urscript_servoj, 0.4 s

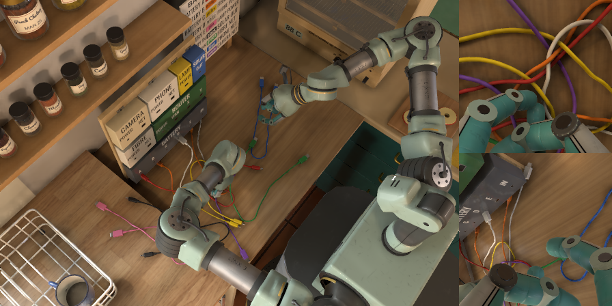R joints 117 56 -124 128 -135 54 46, 521 -210 169, 58 27 -77, -69 -33 -64, 31, tips 0 28 103, 18 10 147, -18 11 147. L joints 92 13 -110 96 -128 89 86, 514 35 20, 19 10 -98, 88 42 21, 13, tips 0 -28 101, 7 -3 146, -7 -3 146. Torso joints 382. Base. Camera 148 435 1333, 27 -36 -89, -77 -64 2
servoj([2.0455, 0.9784, -2.1635, 2.2401, -2.3615, 0.9492, 0.8105]) # right
rq_move(199) # right
set_thumb([0.000, 0.028, 0.103]) # right
set_index([0.018, 0.010, 0.147]) # right
set_middle([-0.018, 0.011, 0.147]) # right
servoj([1.6049, 0.2212, -1.9252, 1.6759, -2.2414, 1.5479, 1.5062]) # left
rq_move(232) # left
set_thumb([0.000, -0.028, 0.101]) # left
set_index([0.007, -0.003, 0.146]) # left
set_middle([-0.007, -0.003, 0.146]) # left
set_torso([0.382])
set_base([0.000, 0.000, 0.0000])

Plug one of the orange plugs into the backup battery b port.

servoj([2.0451, 0.9780, -2.1634, 2.2388, -2.3608, 0.9484, 0.8102]) # right
set_thumb([0.000, 0.028, 0.102]) # right
set_index([0.018, 0.010, 0.146]) # right
set_middle([-0.017, 0.011, 0.147]) # right
servoj([1.5923, 0.2161, -1.9294, 1.6770, -2.2542, 1.5424, 1.5196]) # left
rq_move(237) # left
set_thumb([0.000, -0.027, 0.099]) # left
set_index([0.006, -0.003, 0.146]) # left
set_middle([-0.005, -0.003, 0.146]) # left
set_base([0.000, 0.000, -0.0002])
